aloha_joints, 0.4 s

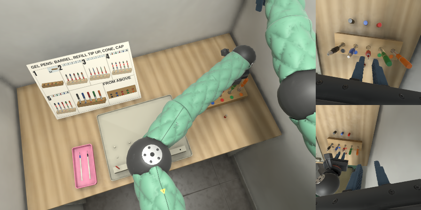R joints 108 -13 114 46 51 101 -46, 993 -385 414, -30 -8 -95, 28 -96 0, 30. L joints 90 0 -101 69 94 -79 57, 845 -235 157, 0 0 -100, -19 -98 0, 20. Torso joints 717. Base. Camera 534 220 1068, 34 -14 -93, -38 -92 0
[1.575, 0.006, -1.766, 1.197, 1.639, -1.383, 0.992, 0.18, 1.888, -0.225, 1.992, 0.797, 0.895, 1.763, -0.803, 0.27, 0.717, 0.000, 0.000, 0.000]

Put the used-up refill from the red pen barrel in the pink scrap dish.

[1.557, 0.000, -1.793, 1.189, 1.634, -1.351, 0.991, 0.18, 1.890, -0.224, 1.992, 0.795, 0.894, 1.765, -0.803, 0.27, 0.715, 0.000, 0.000, 0.001]
